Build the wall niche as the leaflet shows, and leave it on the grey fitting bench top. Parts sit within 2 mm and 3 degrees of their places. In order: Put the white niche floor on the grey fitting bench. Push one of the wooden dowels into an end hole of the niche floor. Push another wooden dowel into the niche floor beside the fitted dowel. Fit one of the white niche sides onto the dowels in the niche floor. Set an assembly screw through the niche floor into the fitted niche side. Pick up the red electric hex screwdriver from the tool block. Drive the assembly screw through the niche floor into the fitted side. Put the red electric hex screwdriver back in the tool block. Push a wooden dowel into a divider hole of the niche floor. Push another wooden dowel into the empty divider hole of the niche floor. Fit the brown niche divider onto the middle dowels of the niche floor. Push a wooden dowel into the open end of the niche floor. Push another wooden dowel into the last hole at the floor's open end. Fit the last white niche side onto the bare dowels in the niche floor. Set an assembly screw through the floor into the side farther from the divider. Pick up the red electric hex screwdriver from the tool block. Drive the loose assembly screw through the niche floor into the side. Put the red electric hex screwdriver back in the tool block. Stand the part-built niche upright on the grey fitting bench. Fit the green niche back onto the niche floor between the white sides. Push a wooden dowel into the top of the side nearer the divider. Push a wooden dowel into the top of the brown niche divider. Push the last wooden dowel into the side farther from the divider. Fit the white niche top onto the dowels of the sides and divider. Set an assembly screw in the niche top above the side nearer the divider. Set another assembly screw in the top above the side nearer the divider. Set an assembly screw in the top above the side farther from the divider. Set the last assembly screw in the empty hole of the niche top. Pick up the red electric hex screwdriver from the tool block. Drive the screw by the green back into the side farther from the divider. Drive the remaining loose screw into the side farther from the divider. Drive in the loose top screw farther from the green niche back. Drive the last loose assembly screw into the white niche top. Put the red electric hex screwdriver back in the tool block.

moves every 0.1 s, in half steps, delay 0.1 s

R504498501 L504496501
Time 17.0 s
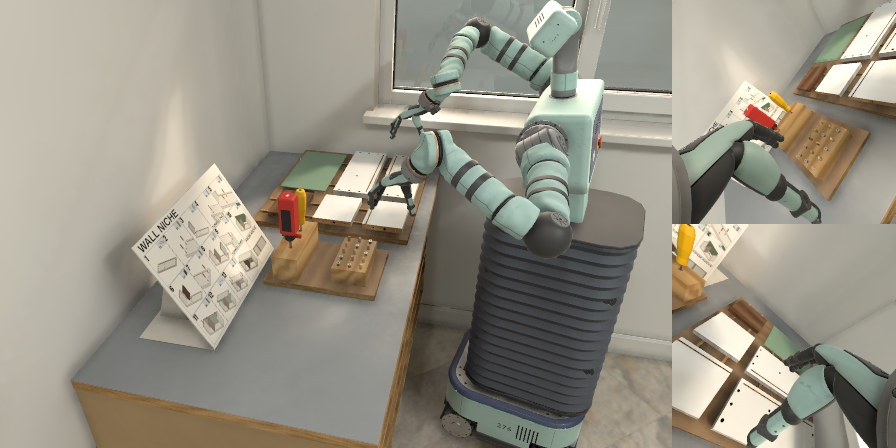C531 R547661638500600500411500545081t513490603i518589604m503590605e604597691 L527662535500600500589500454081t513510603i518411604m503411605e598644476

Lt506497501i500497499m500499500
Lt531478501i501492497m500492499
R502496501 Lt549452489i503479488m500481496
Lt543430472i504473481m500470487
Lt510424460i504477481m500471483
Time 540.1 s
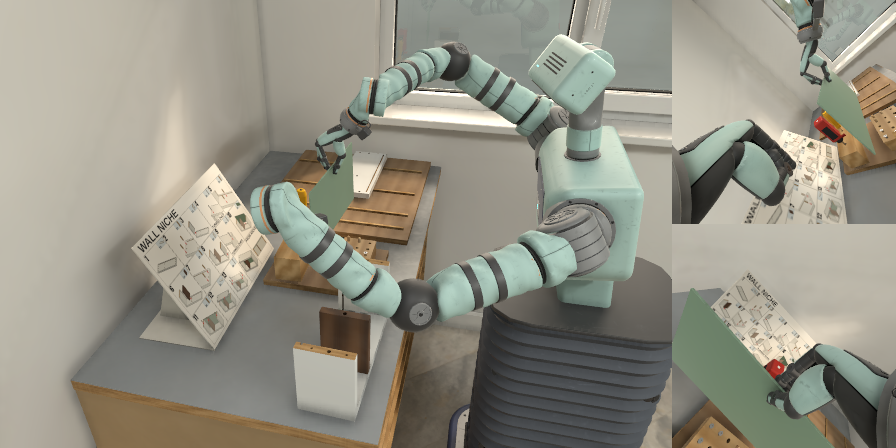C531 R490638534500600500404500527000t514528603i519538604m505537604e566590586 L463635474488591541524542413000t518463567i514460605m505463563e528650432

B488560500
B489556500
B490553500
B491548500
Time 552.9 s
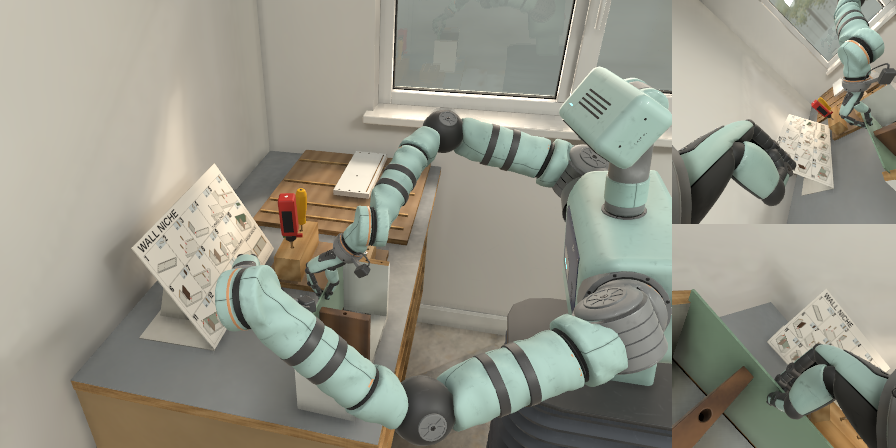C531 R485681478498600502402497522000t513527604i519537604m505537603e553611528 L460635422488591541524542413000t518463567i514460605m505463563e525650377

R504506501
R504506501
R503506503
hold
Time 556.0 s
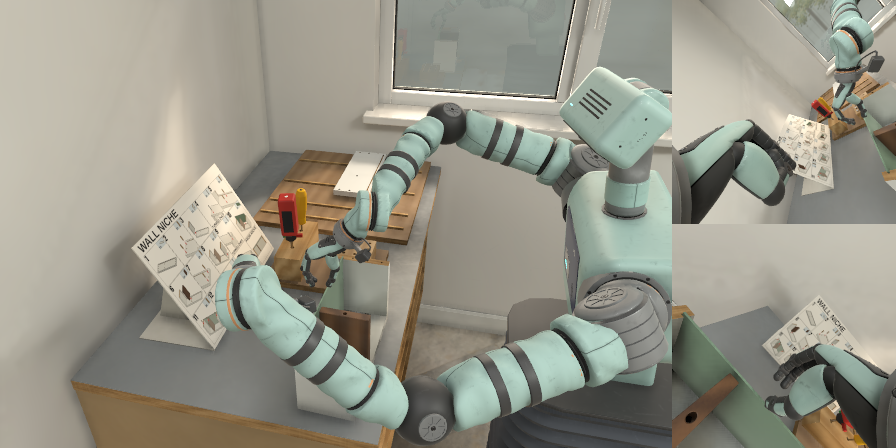C531 R486672480497600502402497520020t513523605i520556605m505555605e555606531 L460635422488591541524542413000t518463567i514460605m505463563e525650377

R519496594498490499500
R520496598500490500500e541500573
R520496598501490498500
R520496598501492498500
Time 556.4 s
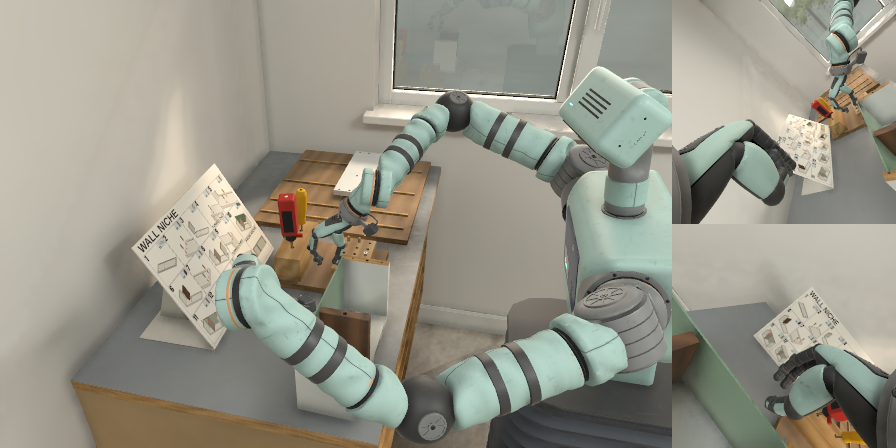C531 R489671499498600501401498512020t513523605i520556605m505555605e563606548 L460635423488591541524542413000t518463567i514460605m505463563e525650377

R520500598500492500500
R518498598500492500500
R518498598501492498500
R520498596501490498500
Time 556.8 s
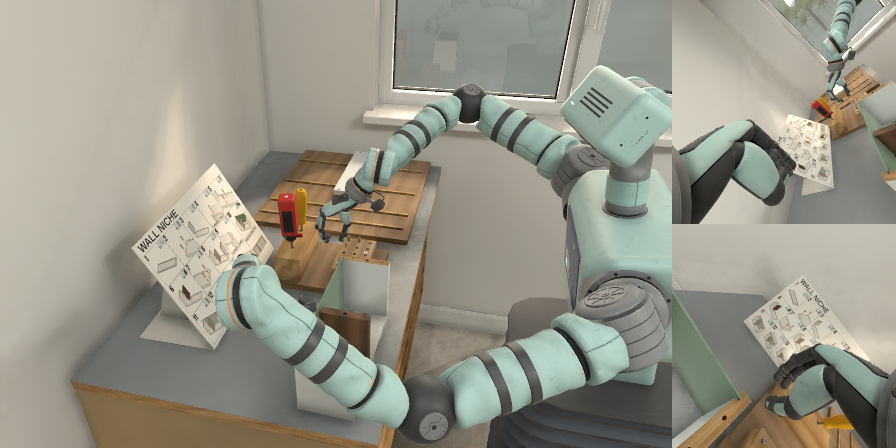C531 R493671521498600501400498505020t513523605i520556605m505555605e575608563 L460635422488591541524542413000t518463567i514460605m505463563e525650377

R520496596500490500500
R520496598500492500500
R518500598501492498500
R517512593501492498500
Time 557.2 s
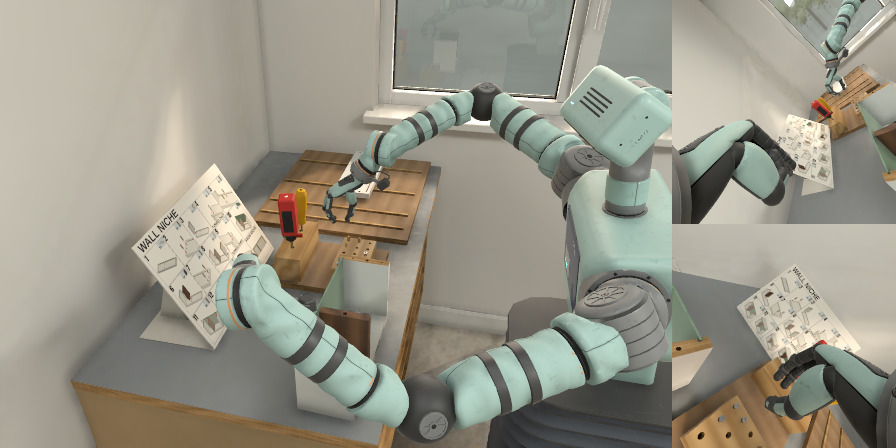C531 R496671543499600500400499498020t513523605i520556605m505555605e587611573 L460635423488591541524542413000t518463567i514460605m505463563e525650377

R517526585500492500500
R513554559500492500500e510526511
R508578533
R505580514502498501500
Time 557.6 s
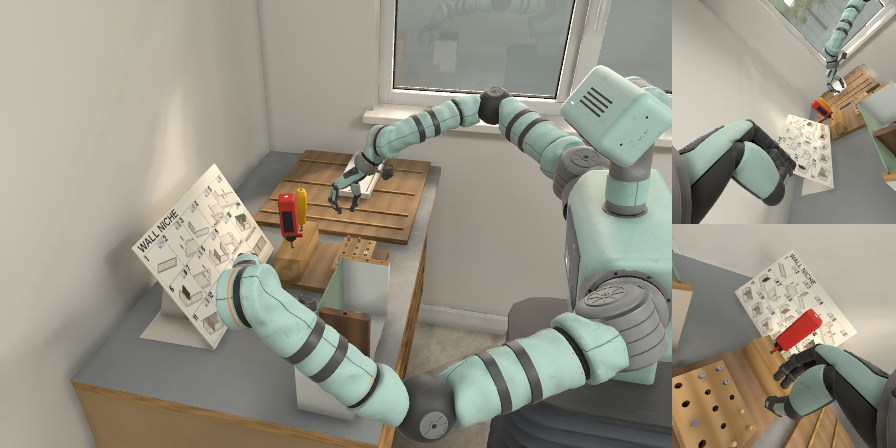C531 R499679561500600499400500492020t513523605i520556605m505555605e593616578 L460635423488591541524542413000t518463567i514460605m505463563e525650377

R504570501502498501500
R502552499
R502532499
R503514497
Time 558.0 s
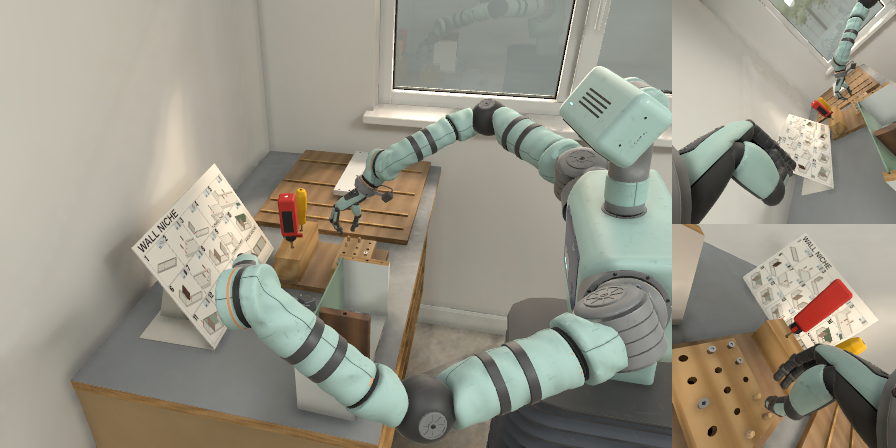C531 R500695563500600500400500491020t513523605i520556605m505555605e590623578 L460635423488591541524542412000t518463567i514460605m505463563e525650377

hold
hold
hold
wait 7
R501496496
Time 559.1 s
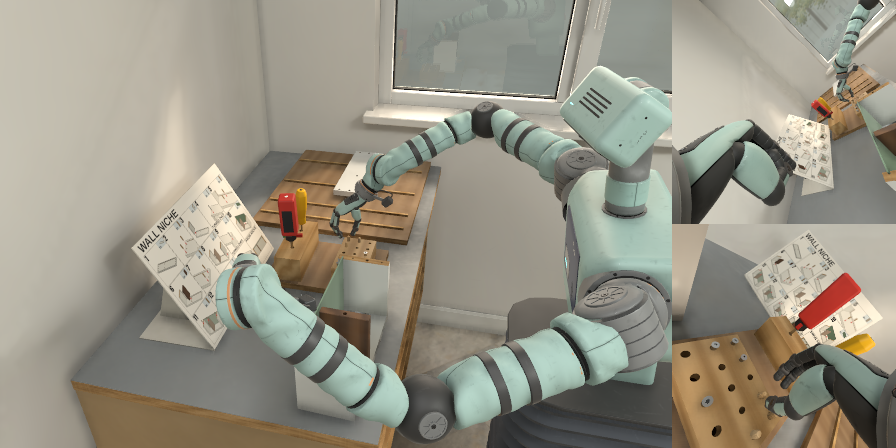C531 R500697563500600500400500491020t513523605i520556605m505555605e590624578 L460635423488591541524542413000t518463567i514460605m505463563e525650377

hold
hold
hold
R502508499
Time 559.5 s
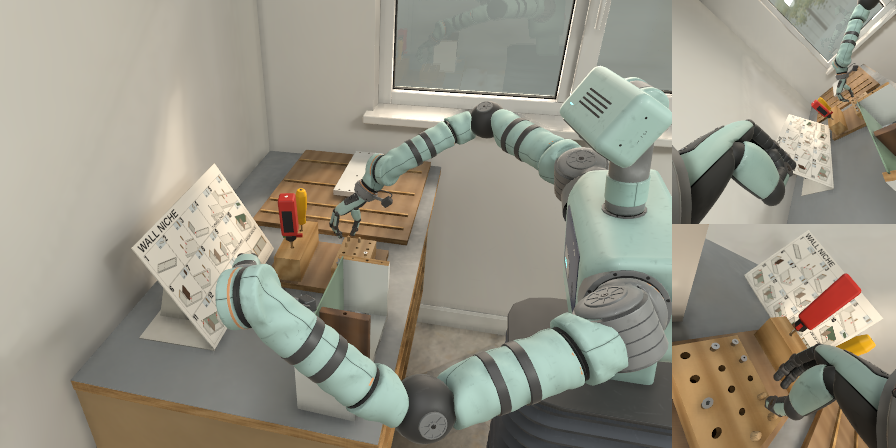C531 R500697562500600500400500491020t513523605i520556605m505555605e590624577 L460635423488591541524542413000t518463567i514460605m505463563e525650377

R502518501
R500522500
R501520498
R502518499
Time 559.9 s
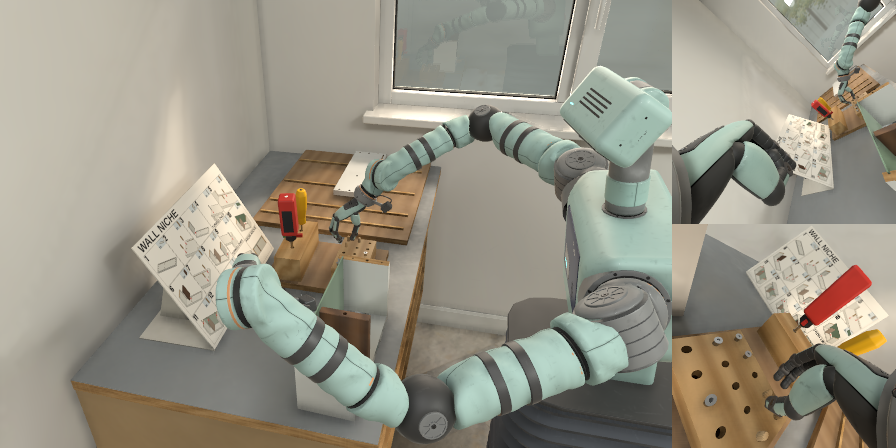C531 R499701562500600500400500491020t513523605i520556605m505555605e589626577 L460635423488591541524542412000t518463567i514460605m505463563e525650377

R502514499
R502508499
hold
hold
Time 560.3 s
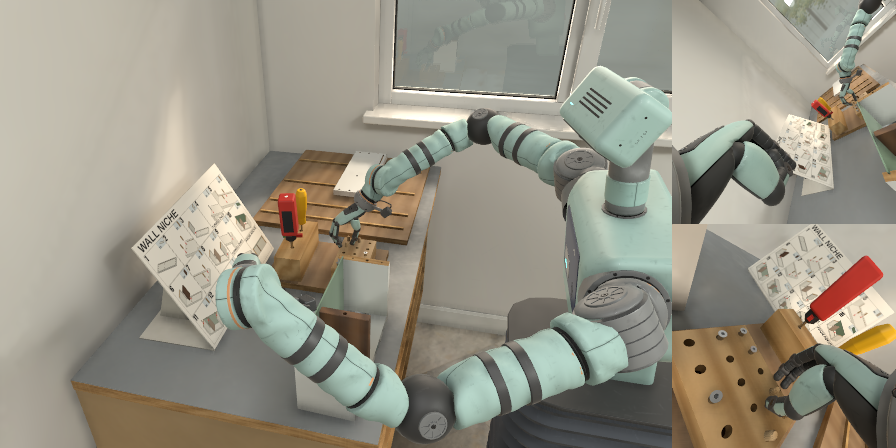C531 R499705563500600500400500491020t513523605i520556605m505555605e588628577 L460635423488591541524542412000t518463567i514460605m505463563e525650377

hold
Rt500505500i500495500m500495500
hold
Rt500505500i500494500m500495500
Rt500505500i500494500m500495500
Rt500502499i499498499m500498499
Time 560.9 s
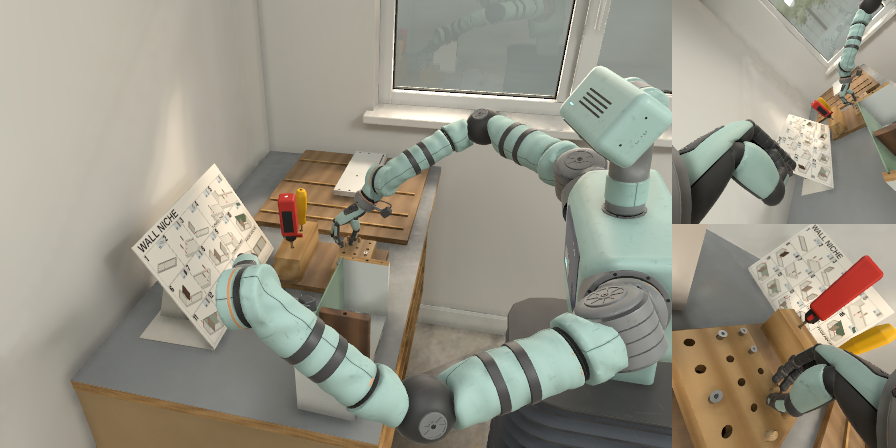C531 R499704563500600500400500491011t513528605i520551606m505551605e588628577 L460635423488591541524542413000t518463567i514460605m505463563e525650377

Rt500507498i499496499m500496499
Rt500501500i500499500m500499500
Rt500504499i500497499m500498499
hold
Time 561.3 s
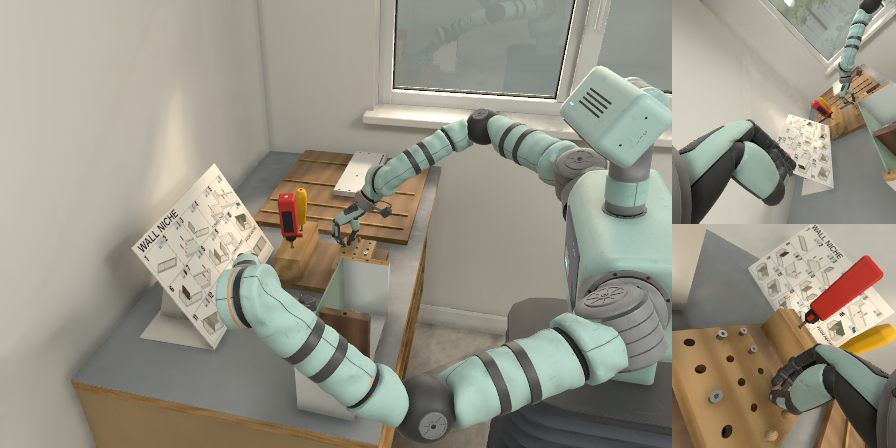C531 R499704563500600500400500491003t513532604i520547605m505547605e588628577 L460635423488591541524542413000t518463567i514460605m505463563e525650377

Rt500502499i500498499
R502496499i500499500
Rt501503499m500499500
Rt501504499i499498500
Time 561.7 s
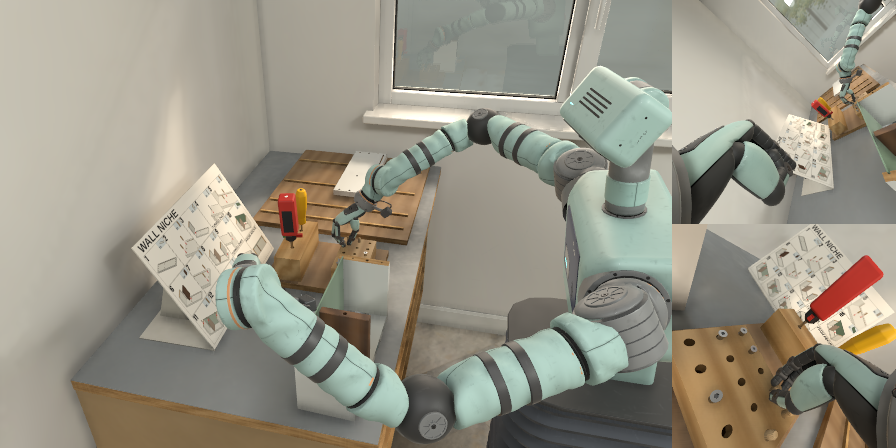C531 R499704563500600500400500491002t513532604i520546605m505546604e588628577 L460635423488591541524542413000t518463567i514460605m505463563e525650377

hold
hold
R502480499
R502460499
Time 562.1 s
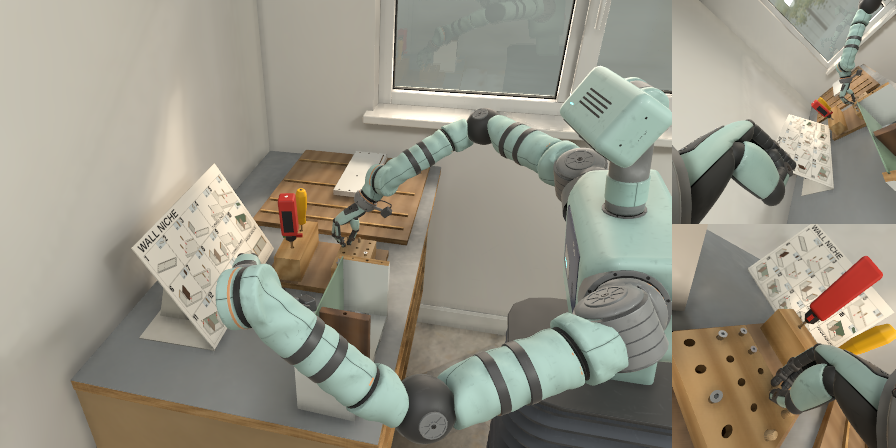C531 R499704563500600500400500491001t513532604i520547605m505546604e588628577 L460635423488591541524542413000t518463567i514460605m505463563e525650377

R502444499i499497499m500498500
R502432499500498500500t500504499
R502418499500496500500e508466500
R502404499500496500500t500505499e513458499
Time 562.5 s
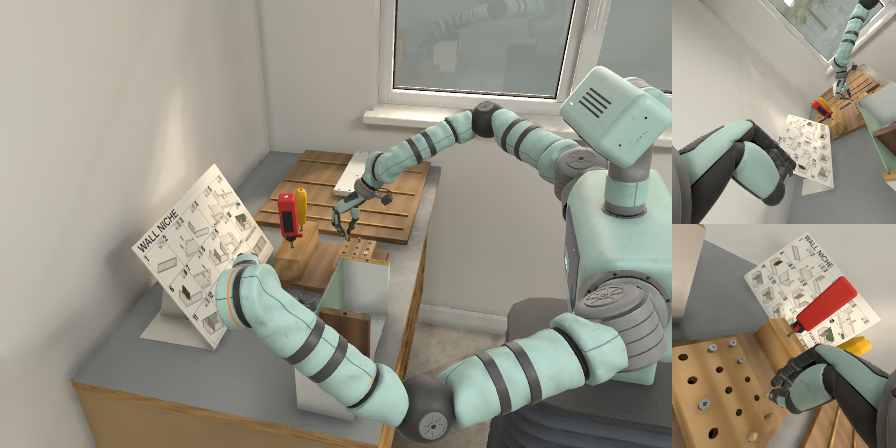C531 R499693563500600500400500490001t513533604i520546605m505546605e591623578 L460635423488591541524542413000t518463567i514460605m505463563e525650377

R503400490500494500500i500497499m500498499
R502406478500492500500t500504499
R499426450500490500500t500503499m500499499
R496450422499490498500t500502499i500498499
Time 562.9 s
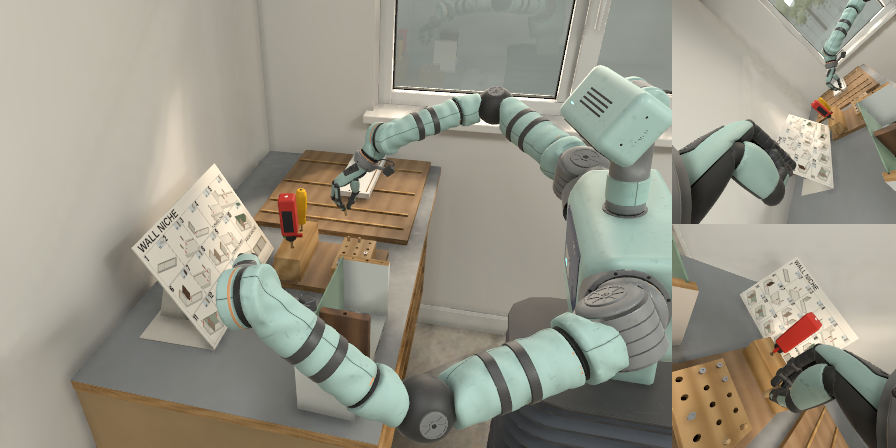C531 R499673560499600500401499486000t513533604i520546605m506545605e594614578 L460635423488591541524542413000t518463567i514460605m505463563e525650377

R494474405499490498500
R495492400500488500500t500501500i500499500e465484476
R496498398499488502500t501503499i499498500m500499500e460486473
R495496400500490500500t501505499e456496472
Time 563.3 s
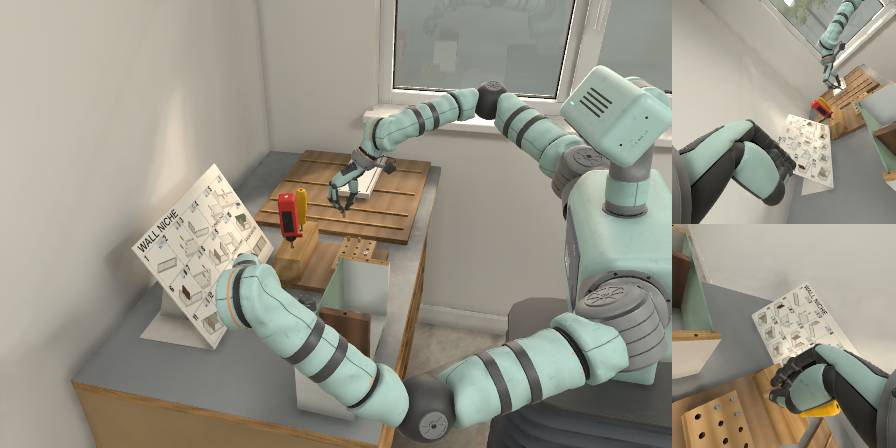C531 R498666541500600500403500477001t512532604i520546605m506546604e588610574 L460635423488591541524542413000t518463567i514460605m505463563e525650377

R495496400500490500500i499497499e453496467
R497498400500488500500t500503499i500498499e452494463
R495498400500490500500t500502499
R495496400498490501500t500501500
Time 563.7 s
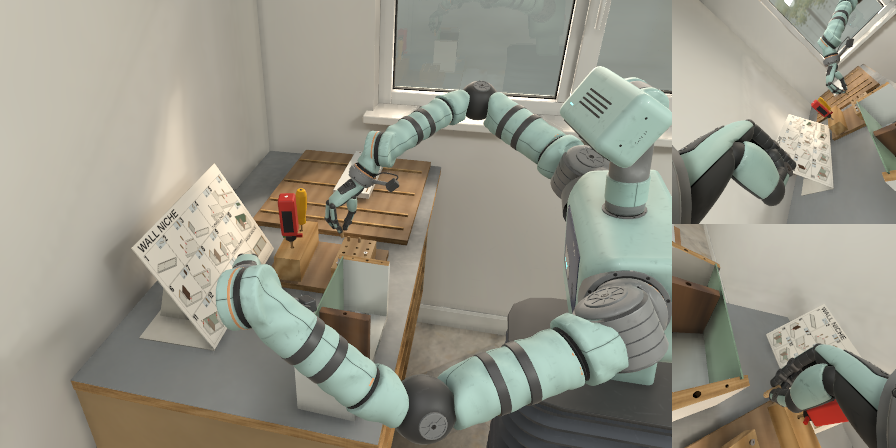C531 R497666519500600501405500469001t513533604i520546605m506546605e579608567 L460635423488591541524542413000t518463567i514460605m505463563e525650377

R497496400498488501500i499499500m500499500
R497496400500488500500t500501500
R495498401500490500500
R495498401498490501500t501501500
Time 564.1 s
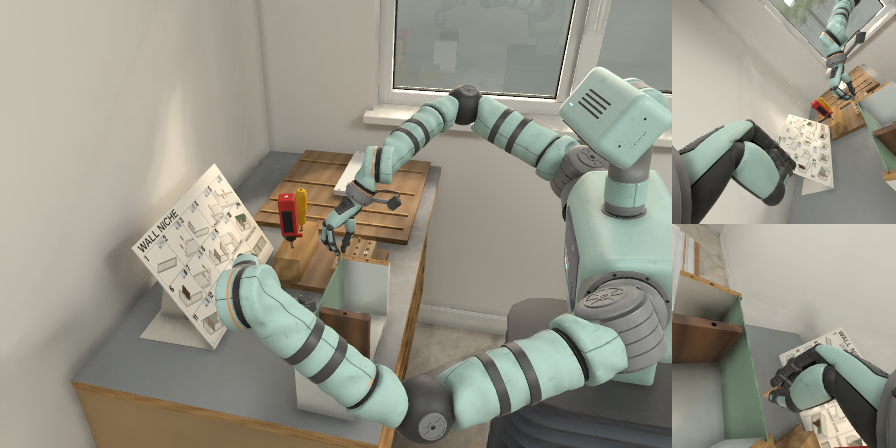C531 R495666496500600500408500461002t512532604i520546606m506546605e568607556 L460635422488591541524542412000t518463567i514460605m505463563e525650377

R497496402498490501500m500500499e456500433
R497496402500490500500e461500430
R497496402500488500500e462506426
R495496401499488502500e466506423
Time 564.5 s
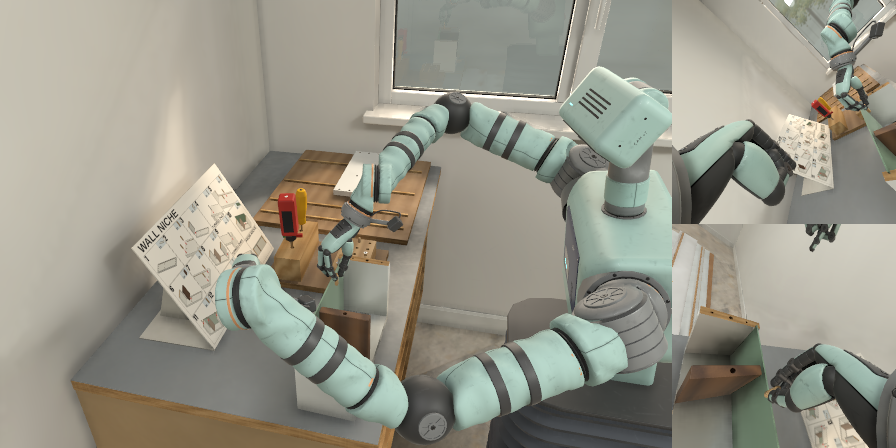C531 R494666473501600500411501454002t513531605i520546606m506546605e559606542 L460635422488591541524542413000t518463567i514460605m505463563e525650377

R495498401499490502500m500500501e471512422
R496498404498490501500
R499504417498490501500t500501499
R498512435499490502500
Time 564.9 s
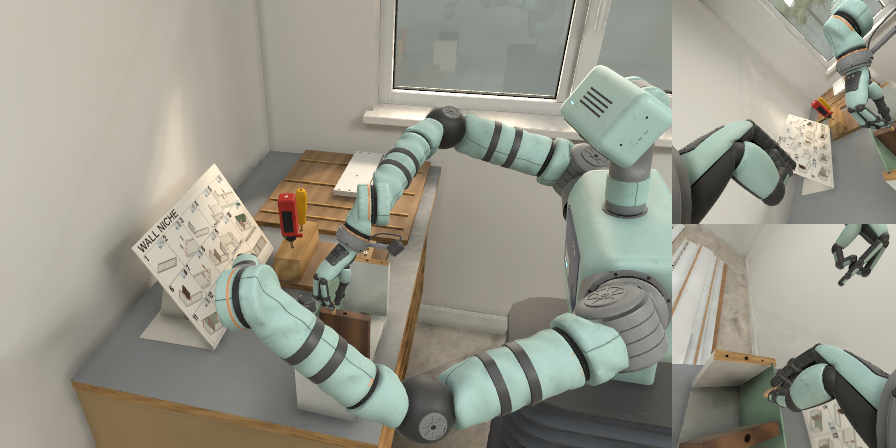C531 R492666451501600500415501447002t513531605i520546606m506546605e553608524 L460635422488591541524542413000t518463567i514460605m505463563e525649377

R499518465499492502500
R503522490
R503514503i500499500
Rt500501500
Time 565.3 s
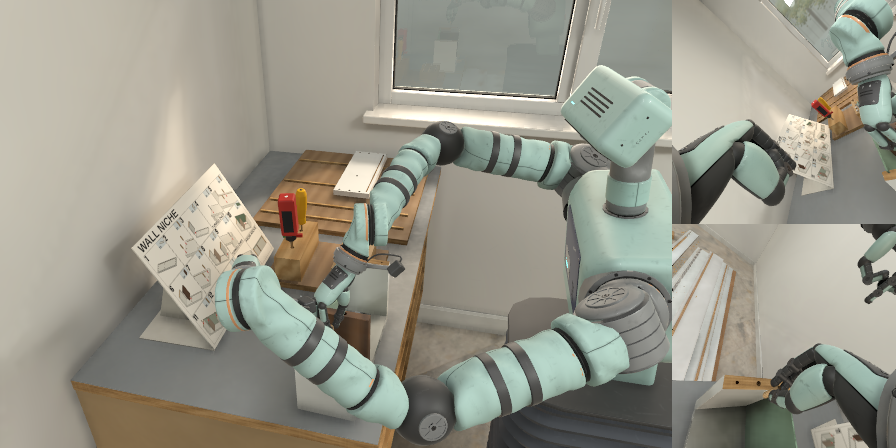C531 R491671441500600500418500442002t513531604i520546606m506546605e551613517 L460635422488591541524542413000t518463567i514460605m505463563e525650377

R504498501
R504498499500498500500
hold
R503496503
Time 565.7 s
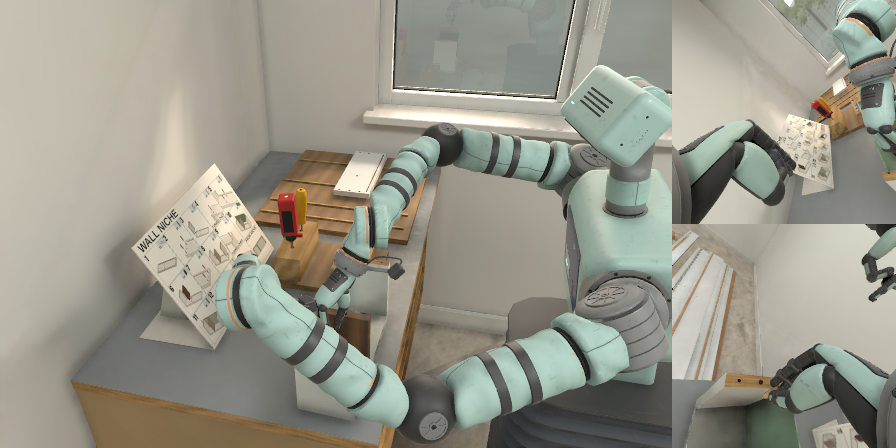C531 R492672441500600500419500442002t513531604i520546606m506546605e550613516 L460635422488591541524542413000t518463567i514460605m505463563e525650377

hold
hold
hold
hold
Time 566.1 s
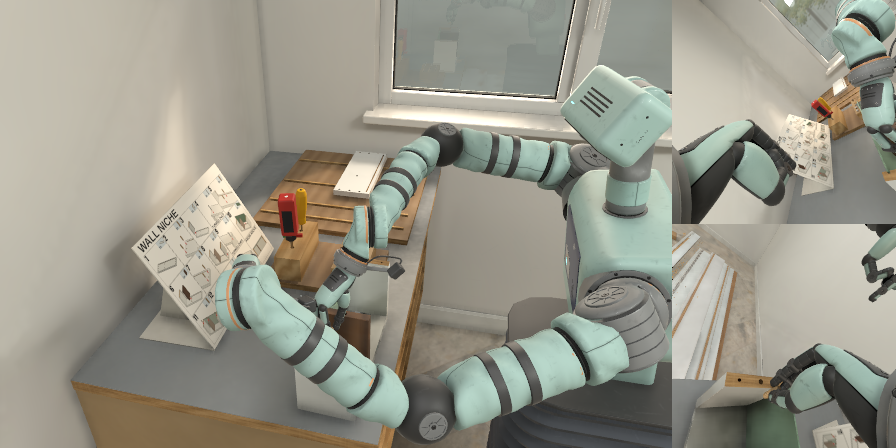C531 R492672442500600500419500442002t513531604i520546606m506546605e550613517 L460635422488591541524542413000t518463567i514460605m505463563e525650377

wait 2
R503498503
hold
R503496503
R503496503
hold
R504498501
R503500497498500501500
R500502492496500501500
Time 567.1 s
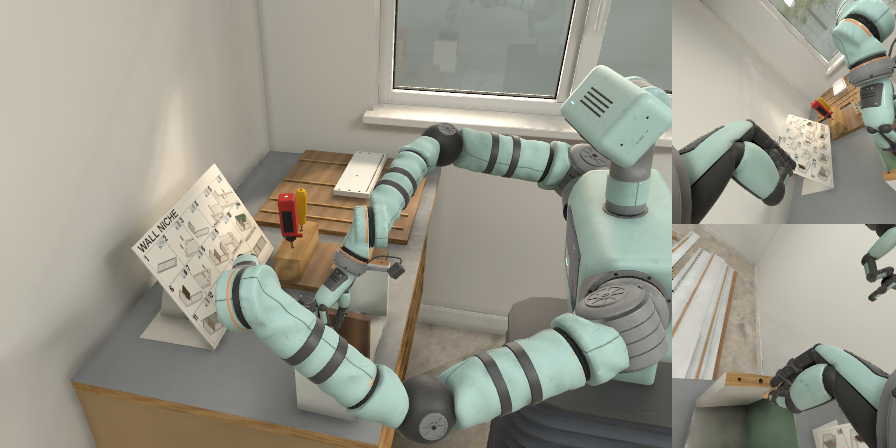C531 R492672442500600500419500442002t513531604i520546606m506546605e550613517 L460635422488591541524542413000t518463567i514460605m505463563e525650377

R499502489496500501500
R499502487496500501500
R499502487496500501500
R501502490496500501500
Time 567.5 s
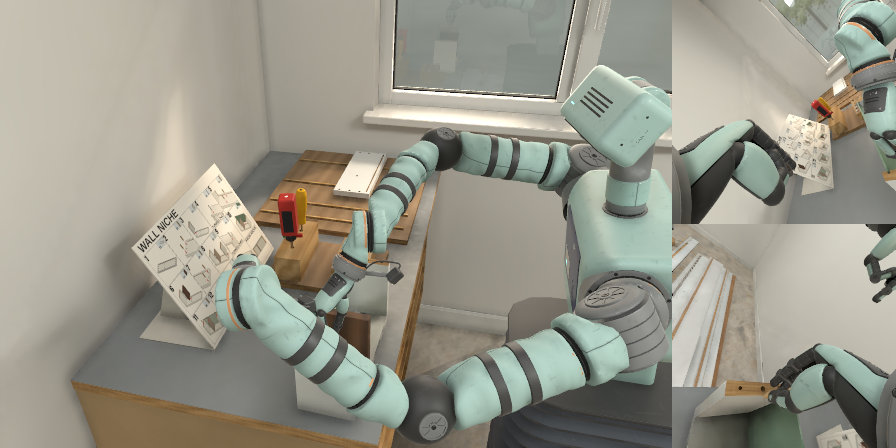C531 R491673439500600497419498442002t513531604i520546606m506546605e550615516 L460635422488591541524542413000t518463567i514460605m505463563e525650377

R500502494
R501502498
R500502500
R501502502
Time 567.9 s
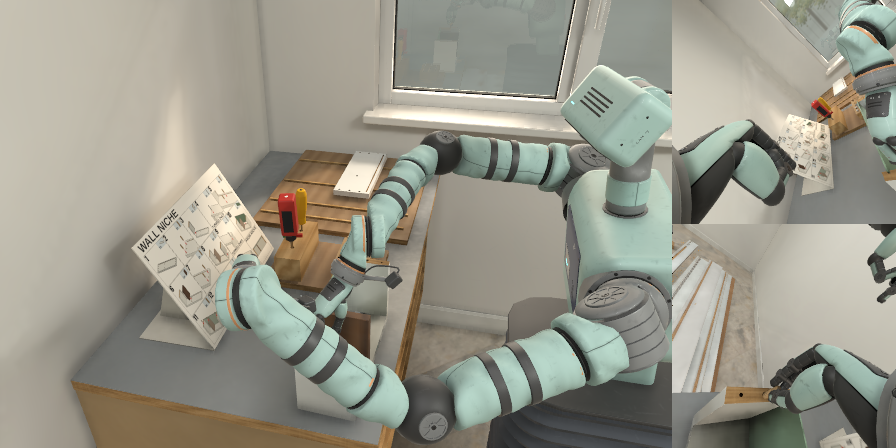C531 R490674437499600495419497442002t513531604i520546606m506546605e550617514 L460635422488591541524542413000t518463567i514460605m505463563e525650377

R503504503
R504504501
R504502501i500499499
hold
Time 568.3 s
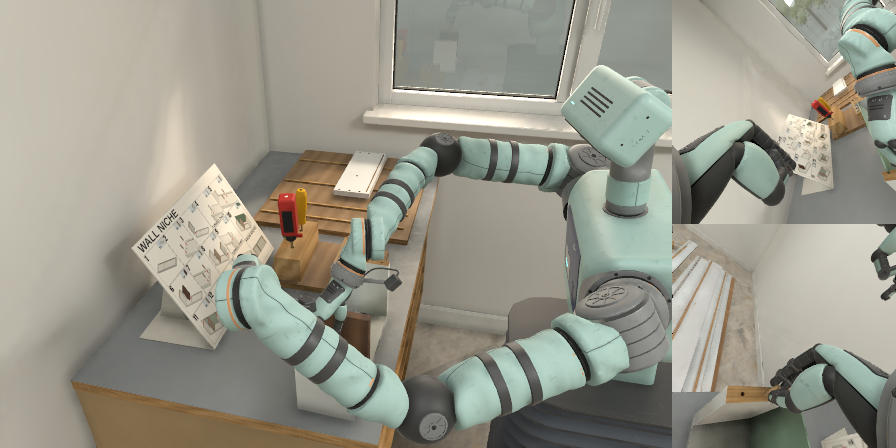C531 R490676437499600495419497442003t513531604i520546606m506546605e549618514 L460635422488591541524542413000t518463567i514460605m505463563e525650377

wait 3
Rt500501500i500500501
Rt500499500i500501500m500501500
Rt500498500i500502500m500502500
Rt500497500i500503499m500503500
Rt500496500i500503500m500504500
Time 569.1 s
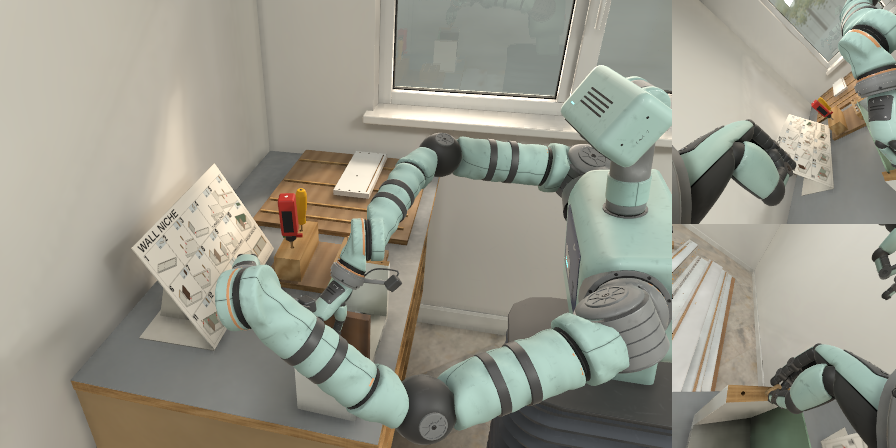C531 R490676437499600495419497442004t513530604i520548606m506547605e549618514 L460635422488591541524542413000t518463567i514460605m505463563e525650377

Rt500493500i500507500m500508500
Rt500495500
hold
hold
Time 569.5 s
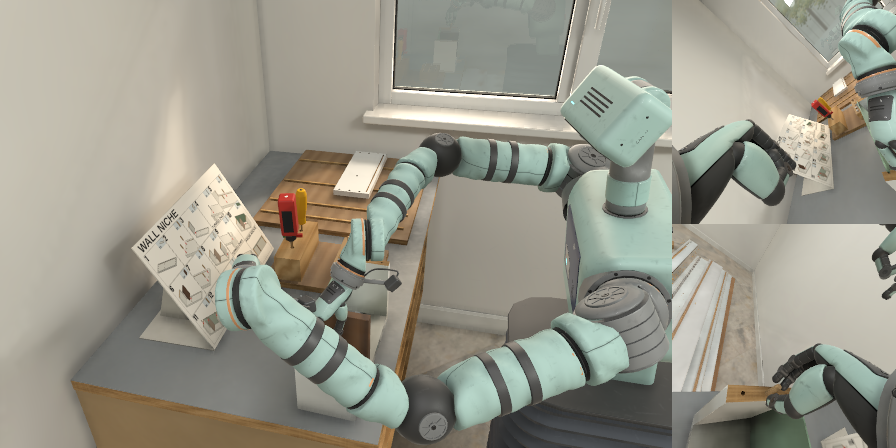C531 R490676437499600495419497442017t513524604i520554606m506554605e549618514 L460635422488591541524542413000t518463567i514460605m505463563e525650377

hold
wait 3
R504492501
R504484501504500499500
R504480501506500500500
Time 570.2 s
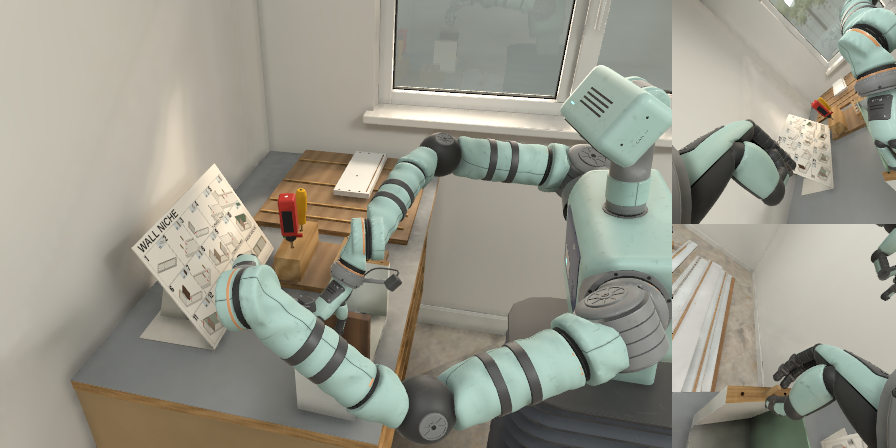C531 R490675437499600496419497442019t513523604i520555606m506555605e549618514 L460635422488591541524542413000t518463567i514460605m505463563e525650377

R504480501506500500500
R497482497
R490488491502500501500
R488496491
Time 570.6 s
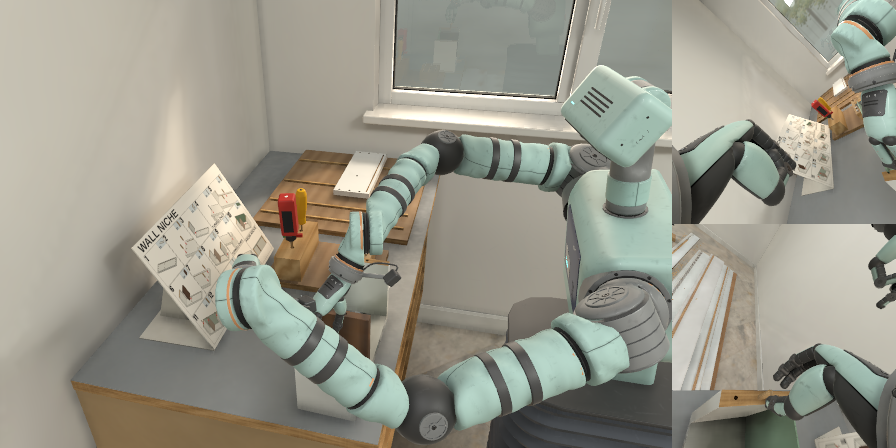C531 R489672436500600500419500441019t513523604i520555606m506555605e550616512 L460635422488591541524542413000t518463567i514460605m505463563e525650377

R490502491
R495506495
R501510498
R501510502
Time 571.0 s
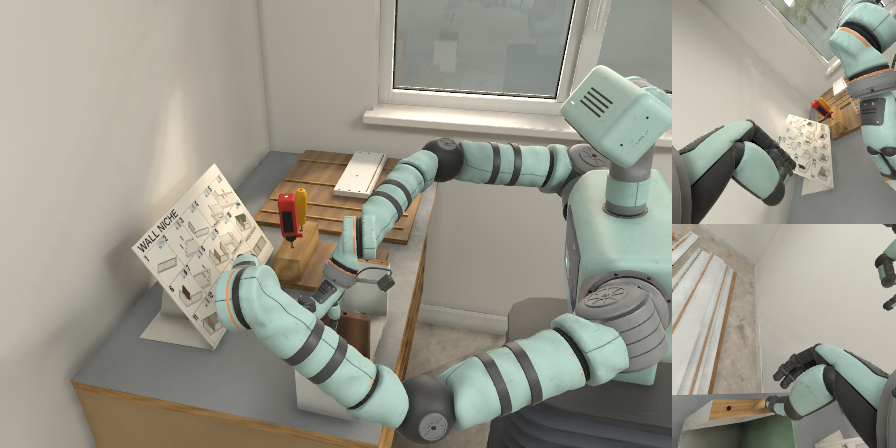C531 R487673434500600500419500441020t512523605i520555606m506555605e549618508 L460635422488591541524542413000t518463567i514460605m505463563e525650377

R503512503
R502514501
R502516501
R501518502
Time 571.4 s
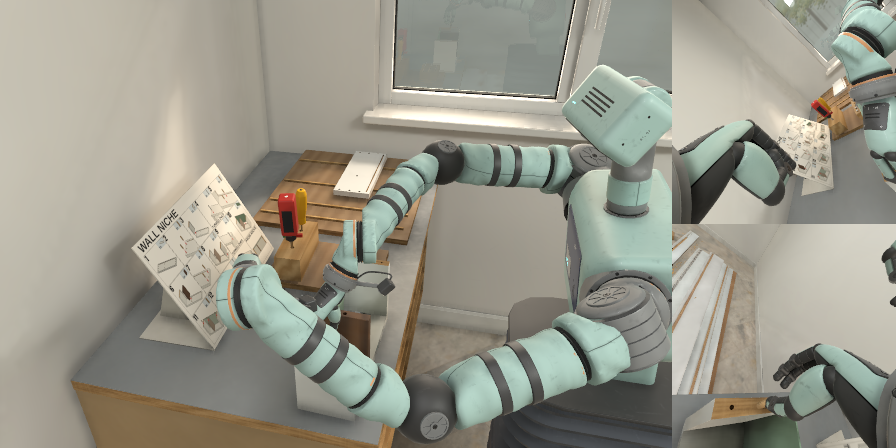C531 R487675434500600500419500442020t512523604i520555606m506555605e549619507 L460635422488591541524542413000t518463567i514460605m505463563e525650377

R501520502
R501522502
R501524502t501500501
Rt501499501e497506495
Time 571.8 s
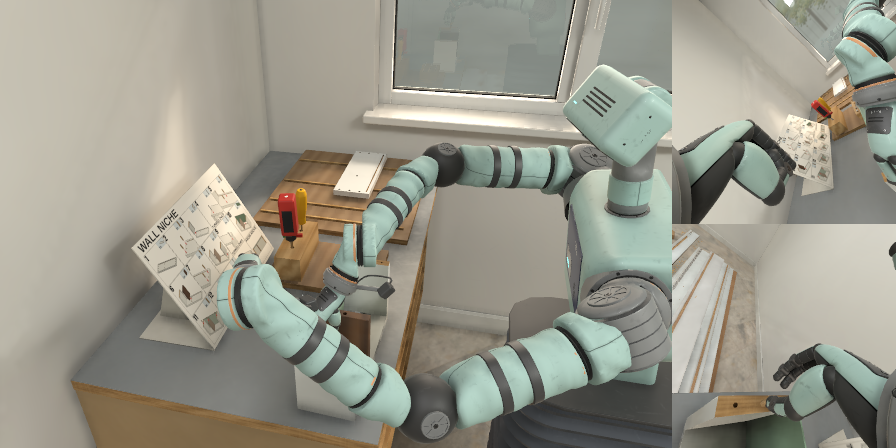C531 R487677435500600500419500442019t512524604i520555606m506555605e549621507 L461635422488591541524542413000t518463567i514460605m505463563e525649377

R500518500
hold
Rt502498501
Rt502498501
R499508502
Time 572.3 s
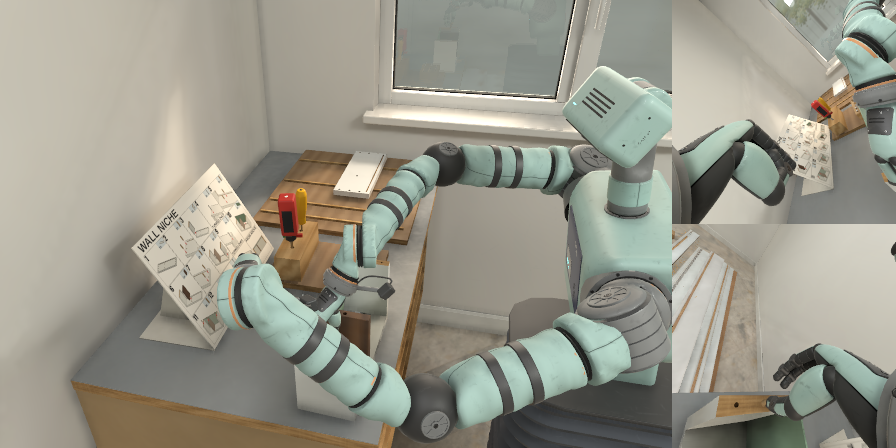C531 R487677435500600500419500442019t512524604i520555606m506555605e549620506 L461635422488591541524542413000t518463567i514460605m505463563e525650377

R501488502
R504470516499502502500t502498501
R510462542499506502500t500499500
R519470571500508500500t499501500
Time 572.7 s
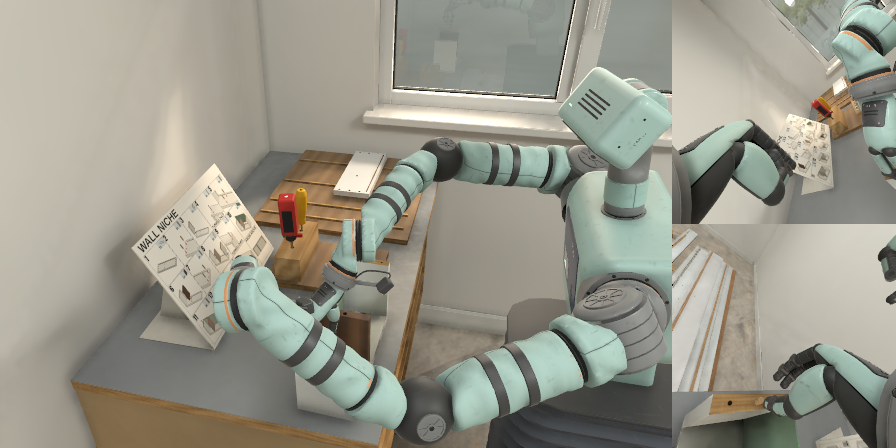C531 R486674437500600500418500443021t514522605i520555606m506556605e549618508 L459635422489591541524542413000t518463567i514460605m505463563e524650377

R523484593498508499500
R521494601498510499500
R519500602500512500500e523480578
R519500602501512498500e526486575
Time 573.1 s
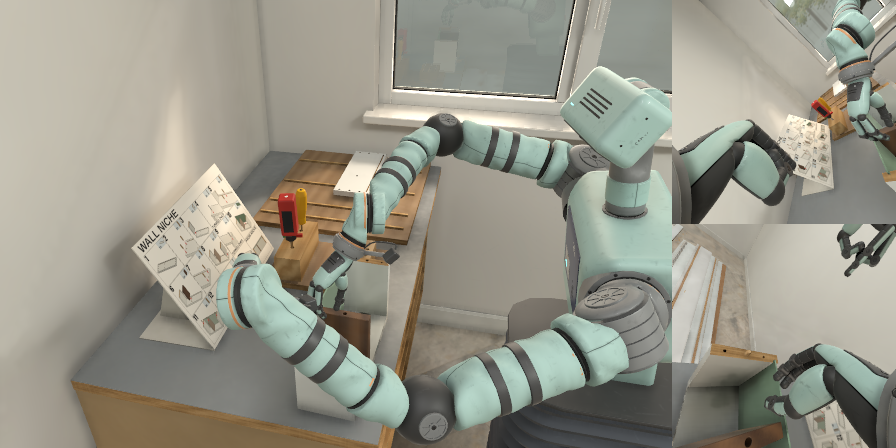C531 R490671457499600499414499449020t513523605i520555606m506556605e552612526 L460635423488591541524542413000t518463567i514460605m505463563e525650377

R519498602501510498500e532490577
R520498605502510499500e536496576
R520498605502512499500e539500572
R521498603501512498500e542498567
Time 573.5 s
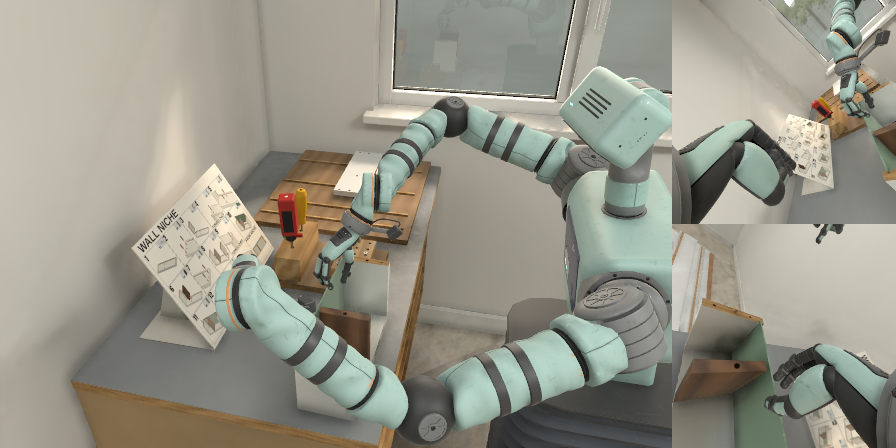C531 R494671479499600500410499456020t513523605i520555606m506556605e560609544 L460635422488591541524542413000t518463567i514460605m505463563e525650377

R521498603500510500500
R519498602500510500500
R519498600501512498500
R519498600502512499500
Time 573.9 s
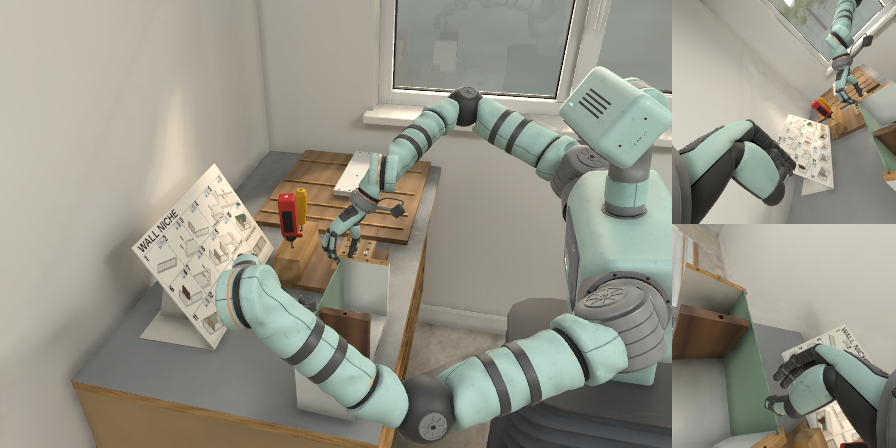C531 R498671502499600499407499464020t513523605i520555606m506556605e570608559 L460635422488591541524542413000t518463567i514460605m505463563e525650377

R519498600502510499500
R519498600500510500500
R519498600500510500500
R519498600500512500500e548500529
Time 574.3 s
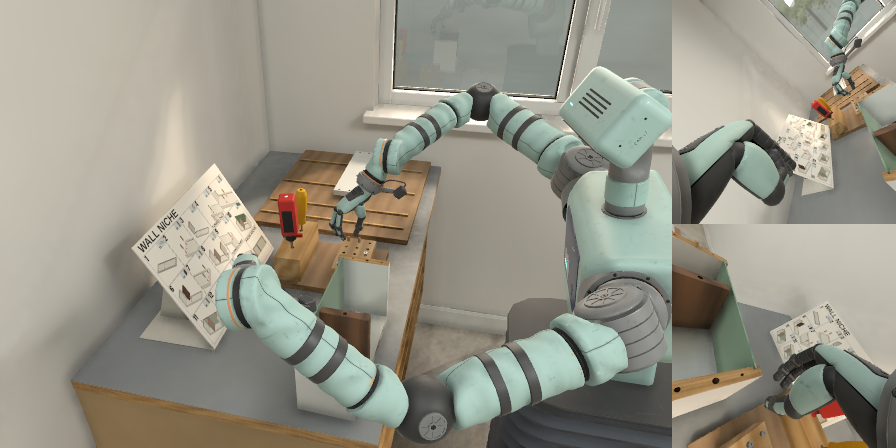C531 R501671525499600500404499472020t513523605i520555606m506556605e583609570 L460635422488591541524542413000t518463567i514460605m505463563e525650377

R519498600500512500500
R519496600502510499500
R520498598502510499500
R518504598500512500500
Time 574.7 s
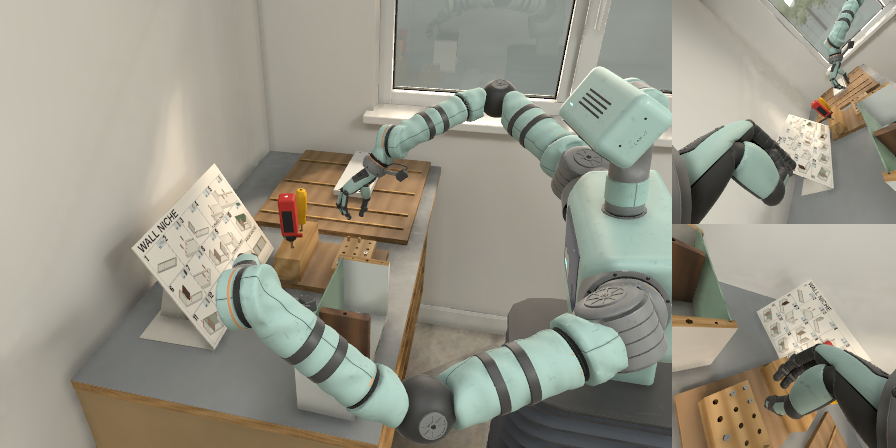C531 R505671547500600500402500480020t513523605i520555606m506556605e594610577 L460635423488591541524542413000t518463567i514460605m505463563e525650377

R518514596500512500500
R517536579500510500500
R510566550500508500500
R506582526502506501500e484526500
